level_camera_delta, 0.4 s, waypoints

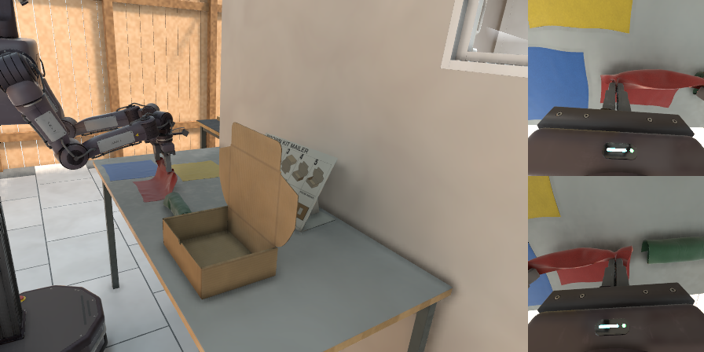R -369 537 1487, 8 99 6, 48 1 -88, 2. L -454 538 1631, 9 99 5, 48 0 -88, 3. Base. Camera 1461, 2 34 94, 100 -6 0

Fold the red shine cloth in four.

R498501500500500500499 L498501500500500500503 B500500500
